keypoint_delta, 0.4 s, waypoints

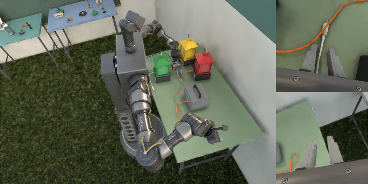R 315 968 383, 61 79 8, 10 2 -100, 23. L 230 1346 1156, 14 82 -56, -97 0 -24, 22. Base. Camera 1374, -10 80 59, 99 13 0

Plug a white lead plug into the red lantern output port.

R500500500 L505511481500500499500499499 B500500500
